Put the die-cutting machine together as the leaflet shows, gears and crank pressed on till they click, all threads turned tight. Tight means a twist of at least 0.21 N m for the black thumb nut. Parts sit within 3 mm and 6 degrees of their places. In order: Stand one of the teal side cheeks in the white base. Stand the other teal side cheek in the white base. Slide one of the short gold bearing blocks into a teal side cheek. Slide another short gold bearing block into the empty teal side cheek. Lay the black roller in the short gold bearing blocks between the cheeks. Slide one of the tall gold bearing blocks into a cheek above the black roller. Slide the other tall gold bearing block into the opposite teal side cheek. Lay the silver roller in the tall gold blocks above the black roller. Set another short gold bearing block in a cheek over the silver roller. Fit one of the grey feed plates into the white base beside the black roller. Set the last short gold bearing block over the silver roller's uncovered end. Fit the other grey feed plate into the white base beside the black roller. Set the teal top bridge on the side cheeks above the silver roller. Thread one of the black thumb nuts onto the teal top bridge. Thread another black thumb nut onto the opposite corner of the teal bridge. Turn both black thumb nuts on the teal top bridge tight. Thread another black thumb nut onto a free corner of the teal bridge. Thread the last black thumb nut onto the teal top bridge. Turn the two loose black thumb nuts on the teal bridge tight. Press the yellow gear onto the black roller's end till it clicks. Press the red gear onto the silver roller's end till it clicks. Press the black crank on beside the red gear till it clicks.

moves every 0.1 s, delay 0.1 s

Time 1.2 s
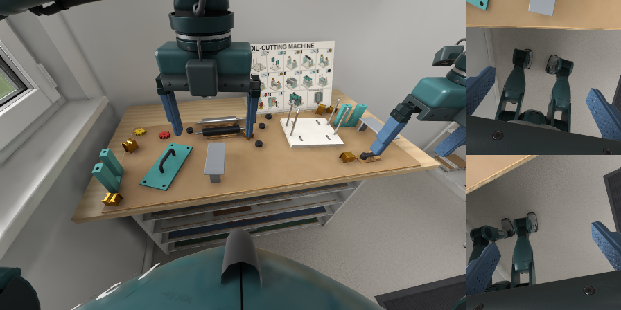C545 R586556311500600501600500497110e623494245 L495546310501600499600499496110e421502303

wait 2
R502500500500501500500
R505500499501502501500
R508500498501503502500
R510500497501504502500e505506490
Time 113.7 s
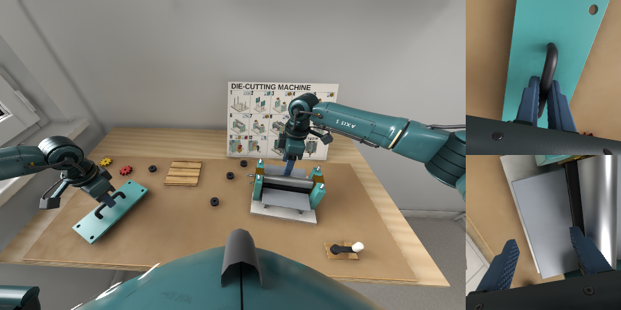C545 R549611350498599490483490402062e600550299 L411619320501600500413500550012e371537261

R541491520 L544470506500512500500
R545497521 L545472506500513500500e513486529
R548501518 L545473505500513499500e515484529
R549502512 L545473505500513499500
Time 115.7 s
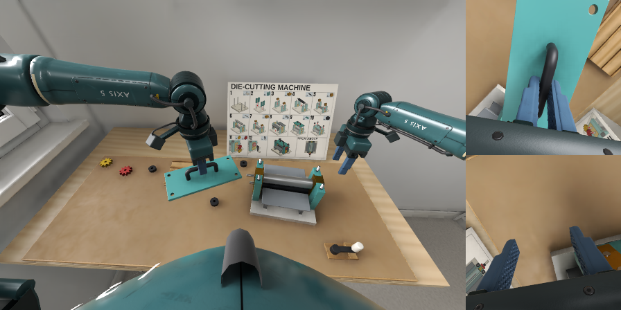C545 R593611349498599490483490402062e619547284 L483590327500600500465500594012e412521306

L553492505500513500500
L553493504500513500500
L550494504501513500500
L550495505501513500500
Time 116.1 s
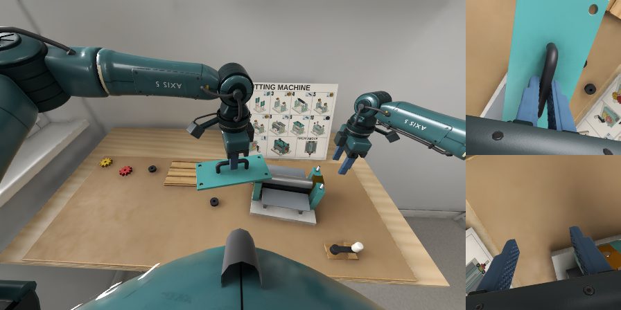C545 R593611349498599490483490402062e618547284 L506587329500600499484500599012e431521313

L551497505500512500500e549501502
L551498504500512500500
L551498505500513500500
L550499505500513499500
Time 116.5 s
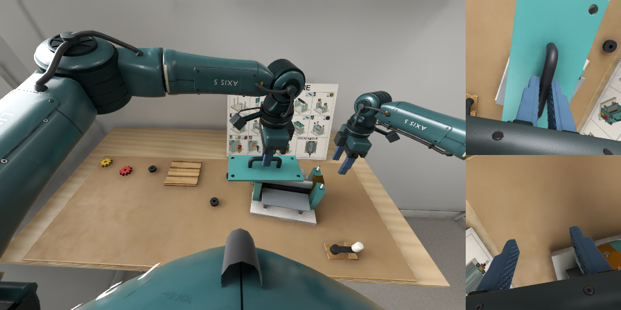C545 R593611349498599490483490402062e618547284 L529586331499600500503500600012e453522314

L541504504500510499500
L531508503501507500500
L517505502501504500500
hold
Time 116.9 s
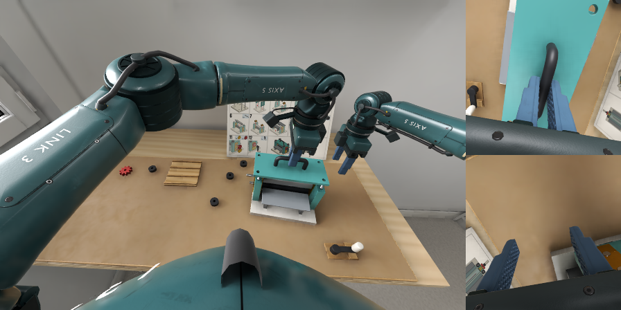C545 R593611349498599490483490402062e618547284 L545588332500600500517500598012e473527310

hold
hold
hold
hold
L501502500
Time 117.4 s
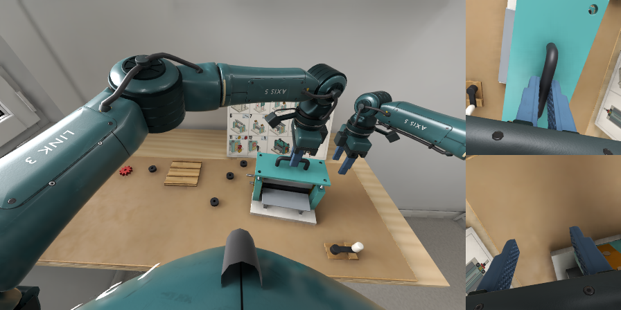C545 R593611349498599490483490402062e618547284 L546588333500600500518500598012e474527310

L502505501501501499500
L502506501
L500505500
L500505500
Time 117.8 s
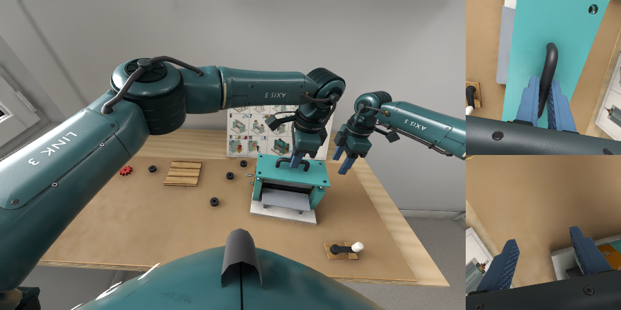C545 R593611349498599490483490402062e618547284 L546591333501600501519499598012e474529310

L500505500
L500503500
hold
hold
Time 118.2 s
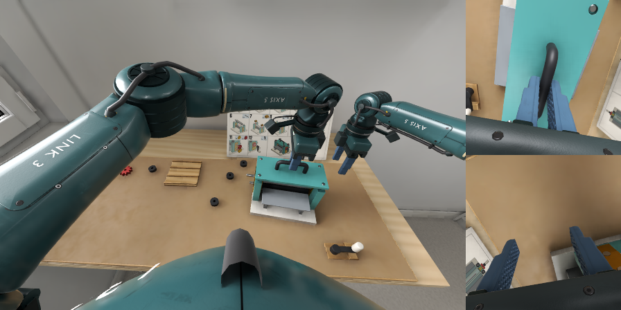C545 R593611349498599490483490402062e618547284 L546593333501600501518499598012e474530310

hold
L500500499
L500502500
L500503500
L500503500
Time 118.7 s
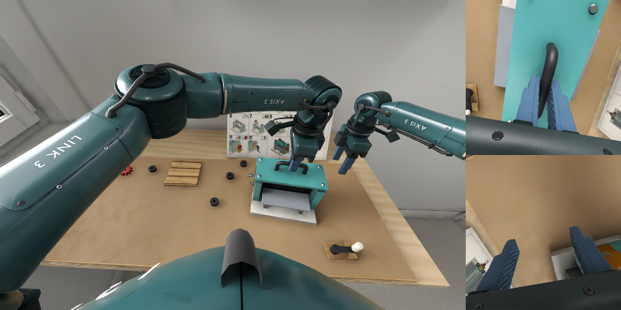C545 R593611349498599490483490402062e618547284 L546594333501600501519499598012e475530310

L500503499
L500503499
hold
L500503500
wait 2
L500501499
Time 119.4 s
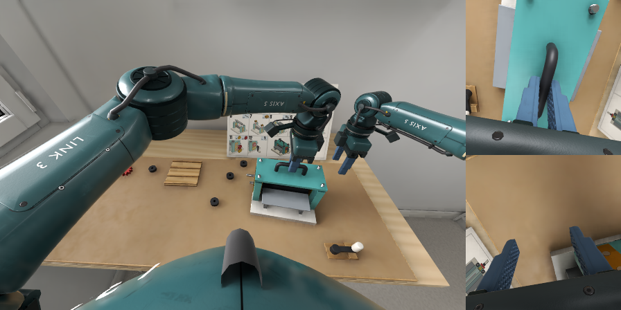C545 R593611349498599490483490402062e619547284 L546595333501600501518499598012e475531310

L500500498
L501500499
L501498501
hold
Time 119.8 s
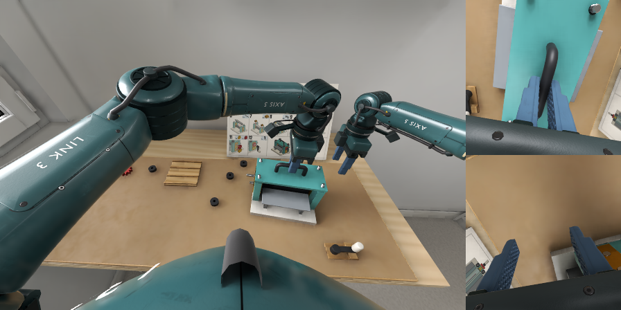C545 R593611349498599490483490402062e618547284 L546595333501600501519499598012e475531310

L500498501
hold
L499498500
L499500500
L500502500
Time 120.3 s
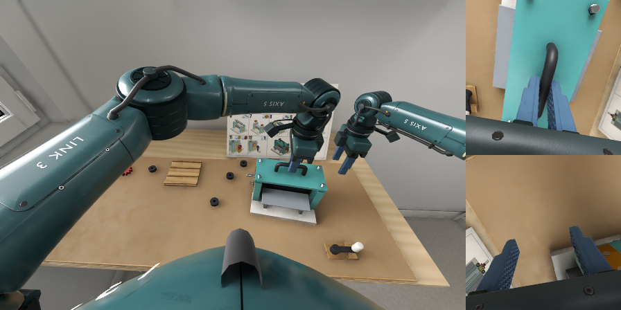C545 R593611349498599490483490402062e618547284 L546595333501600501518499598012e475531310

hold
hold
hold
L500500500500500500513
hold
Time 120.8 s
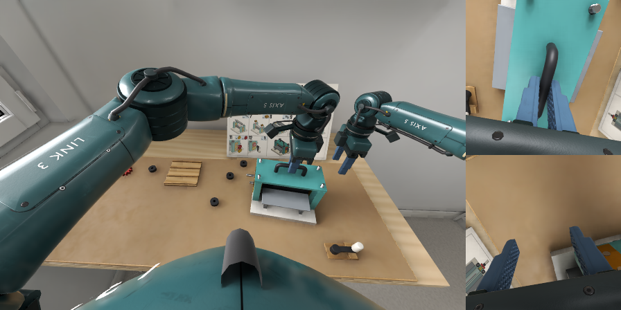C545 R593611349498599490483490402062e618547284 L546596333501600501518499598012e475531310

hold
L500501499
hold
hold
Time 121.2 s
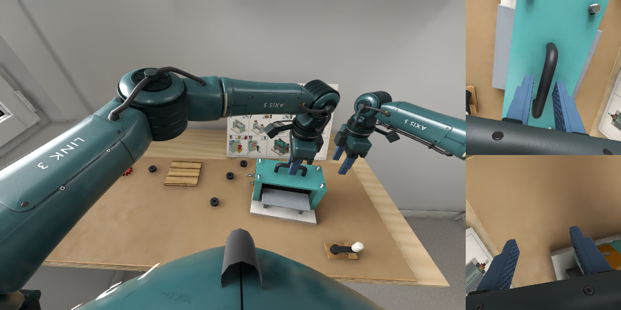C545 R593611349498599490483490402062e618547284 L546596333501600501518499598025e475531310

L500498500
L497486500500498500500
L492475499500493500500
L477475497500480500500
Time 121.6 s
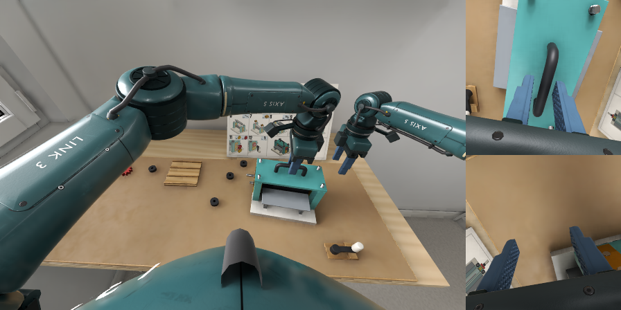C545 R593611349498599490483490402062e618547284 L546594333501600501517499598025e474530310

L461481496500468500500
L453490495500463500500
L450497494500461500500
L450502493499460500500e451487501
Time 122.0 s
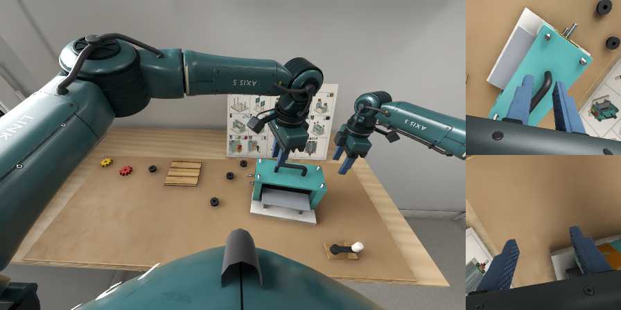C545 R593611349498599490483490402062e619547284 L531585331501600501476499597025e458522313

L450508493499460500500e453489498
L453517494500461500500
L458526494500462500500
L465534495500461500500
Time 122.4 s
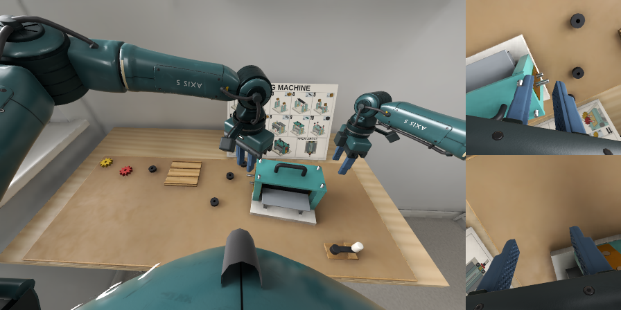C545 R593611349498599490483490402062e619548284 L509589328501600501425500566025e437518313

L471540496500461500500
L475544497500461500500
L477544497500461500500
L480540497500465500500e491515500
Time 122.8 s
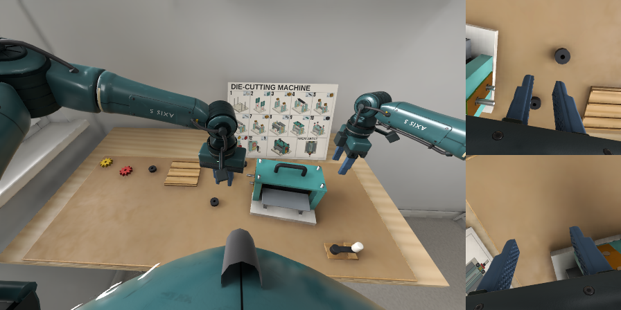C545 R593611349498599490483490402062e618548284 L496606326500600501401500512025e427524312

L483535498500470500500e494513500
L490520499500482500500
L496507500
L500500500500499500500
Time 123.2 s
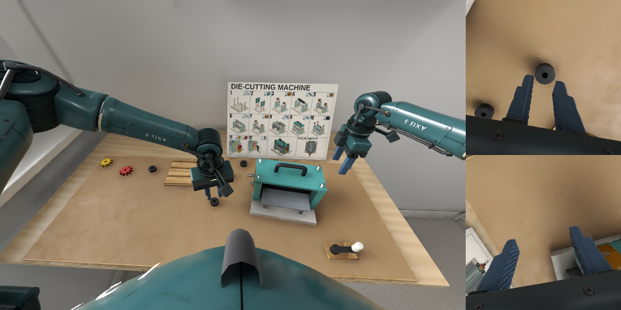C545 R593611349498599490483490402062e618547284 L489620325500600500405500470025e424530312

hold
hold
L499511500500502500516
L499522499500504500500
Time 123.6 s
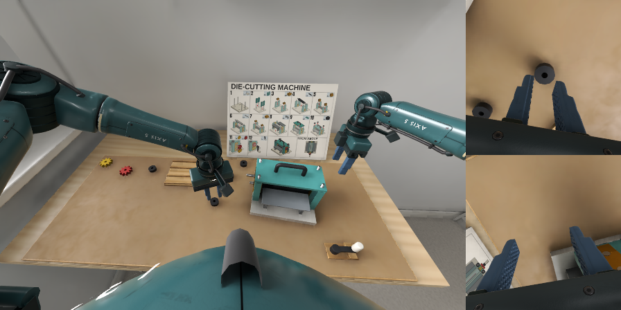C545 R593611349498599490483490402062e618547284 L488620325500600500405500469025e424530312

L499523499
L500517500
L500509500
hold
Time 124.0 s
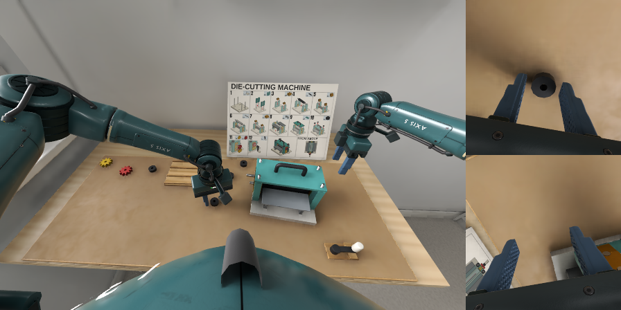C545 R593611349498599490483490402062e618547284 L488629325500600500404500472041e425535313

hold
hold
L500500500500500500460
hold
hold
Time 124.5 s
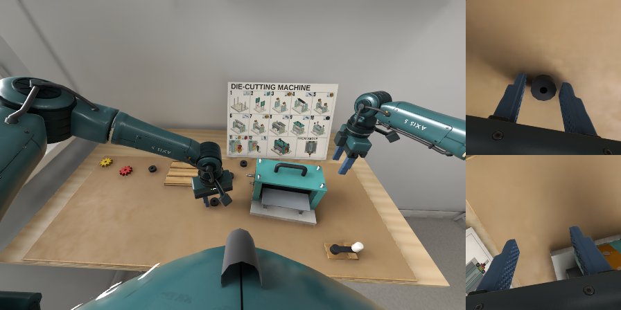C545 R593611349498599490483490402062e618547284 L488630325500600500404500472039e425536313

hold
hold
hold
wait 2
R497500513501496500478
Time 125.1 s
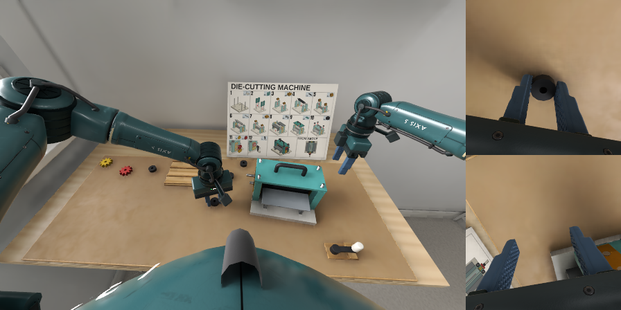C545 R593611349498599490483490402062e618547284 L488630325500600500404500472028e425536313

R492500527501491501500
R482500534501488501500
R472500534502486501500
R462500525503484501500
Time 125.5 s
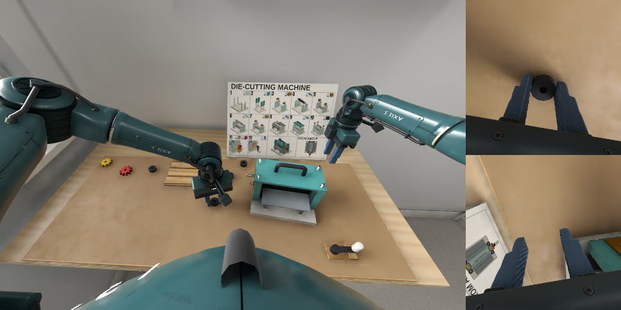C545 R587611361498600491497491400040e610548292 L488630325500600500404500472028e425536313

R455499514503484500500
R452499506502485500500
R450500502502485501500
R450501501502484501500
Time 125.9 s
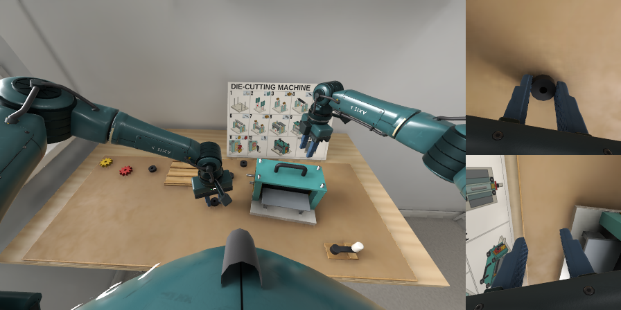C545 R567610367499600494521494402040e599548300 L488630325500600500404500472028e425536313

R451500500502484501500
R451500501502484501500
R451500501502485500500
R450501501501485500500
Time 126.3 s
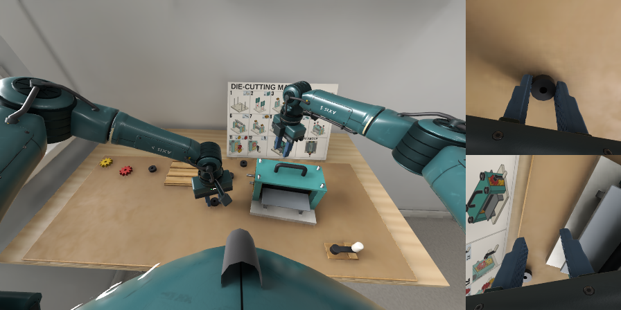C545 R545611367499600496544497410040e588549305 L488630325500600500404500472028e425536313

R450503502501484500500
R452509503502484500500
R455514503502485501500
R464521504502487501500
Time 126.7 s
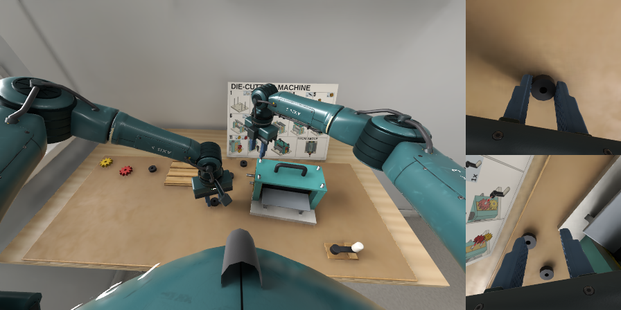C545 R524613368500600498565499424040e572550310 L488630325500600500404500472028e425536313

R474524505502488500500
R487516503501493500500
hold
R501500501
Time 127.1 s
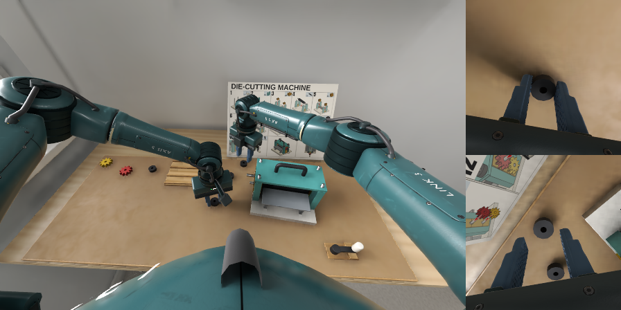C545 R514621369500600500575500433040e559554310 L488630325500600500404500472028e425536313

hold
R500502500500501500500
R500512500500504500500
R501521500500506500500
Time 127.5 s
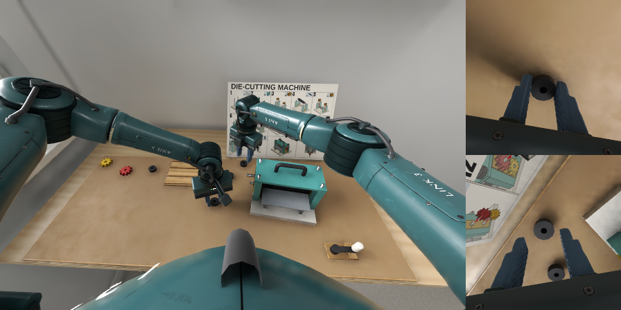C545 R514622370500600500574500432040e559554310 L488630325500600500404500472028e425536313

R501522500
R500517500
R500510500
hold
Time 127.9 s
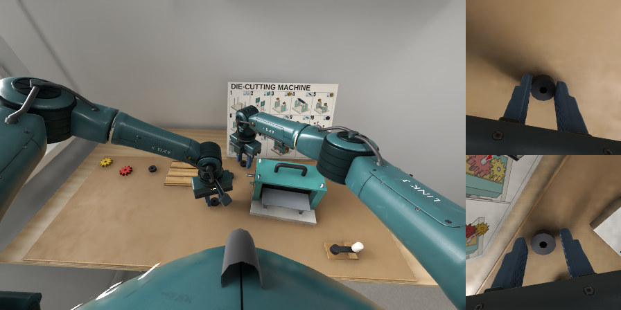C545 R515630369500600500571500429040e556558309 L488630325500600500404500472028e425536313

hold
hold
R500500500500501500460
hold
hold
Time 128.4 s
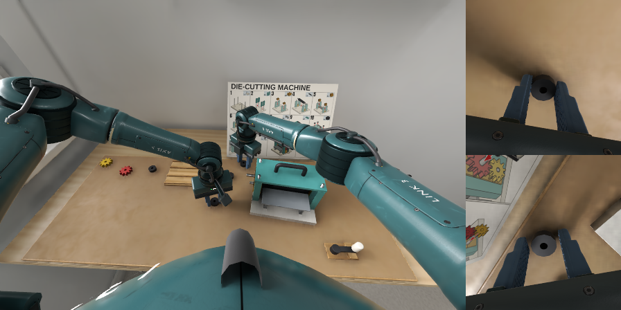C545 R515631370500600500570500429032e556558309 L488630325500600500404500472028e425536313

hold
hold
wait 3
R504488497500497500500
R509475494500493500500 L501498500
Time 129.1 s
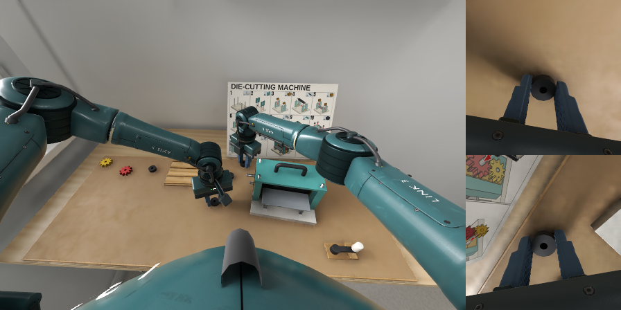C545 R514631370500600500570500429028e556558309 L488630325500600500404500472028e425536313

R517466491500488500500 L503487500500496500500
R522462487499484500500 L506475501500490500500
R525460485499483500500 L511464502500482500500
R527461484500483500500 L516457502500476500500e506475499
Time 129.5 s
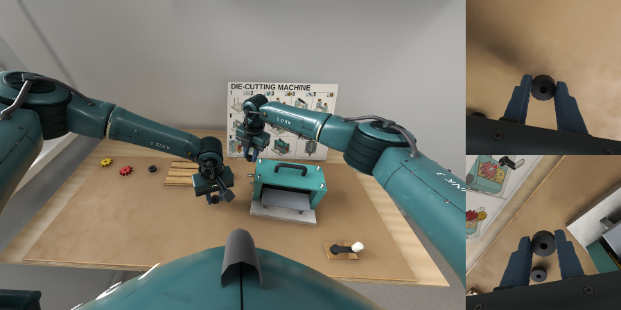C545 R521617366500600500581500442028e571552310 L489624325500600500406500465028e425533313

R531466482500483500500 L520456501500473500500e511473499
R534471481499482500500 L524458502500473500500
R537476479499482500500 L529462503500473500500
R539480478500482499500 L534467504500473500500
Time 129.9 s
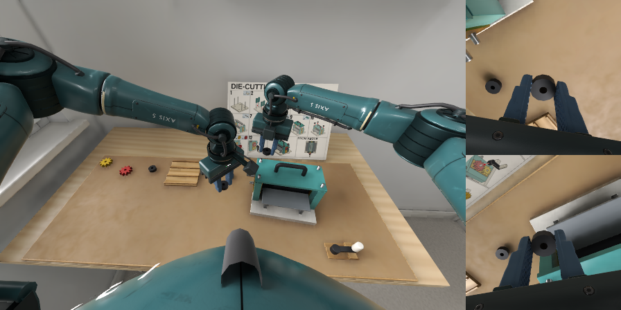C545 R534601358500600500594501465028e589544306 L498605326500600500427500432028e430522313

R541485477500483499500 L539473504500473500500
R542488476499483500500 L542479504501473500500
R542490476499483500500 L538489503501478500500
R541491477499483500500 L530496503500485499500
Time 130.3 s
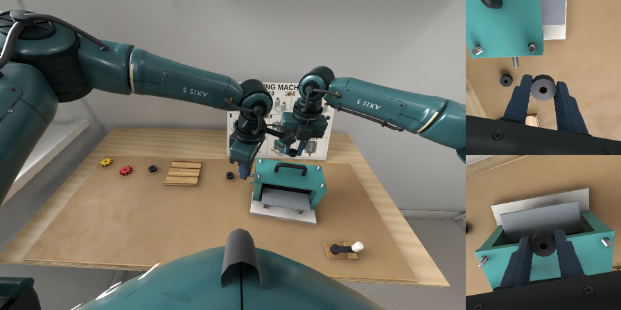C545 R552594348500600501600500491028e607541296 L515593328499600500461500408028e445517313

R534496480499486500500 L516500502500492499500
R527500485500490500500
R515502492500495500500
R504501497
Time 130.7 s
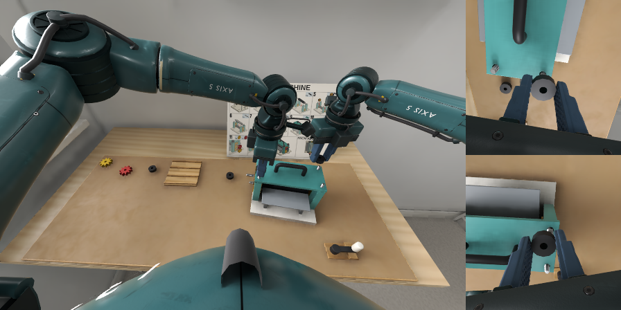C545 R568592339500600500599500513028e619540284 L523592329500600500475500403028e452517313

hold
hold
R500507502499499500500 L500503500500495500500
R500512503 L499505500500489501500
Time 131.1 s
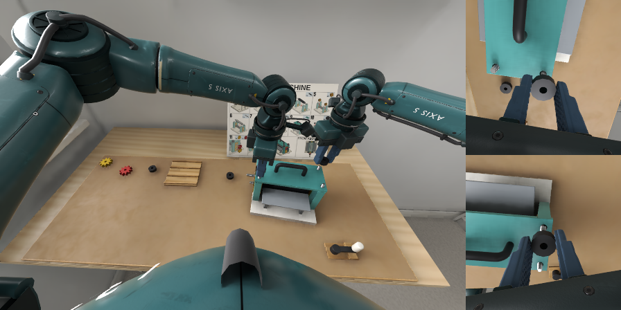C545 R569592338500600500599500514028e620540283 L523592329500600500475500403028e452517313

R499511502 L499506500500487501500
R499507501 L500506499500488500500
R500506500 L500506499500492500500
R500506500 L500506500
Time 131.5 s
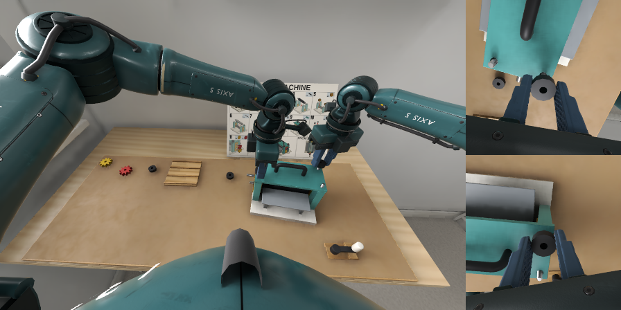C545 R569597339500600499599500515028e619542284 L523594329499600500492500400028e453517313

R500506500 L500506501
R500503500 L500505500
L500505500
L500504500
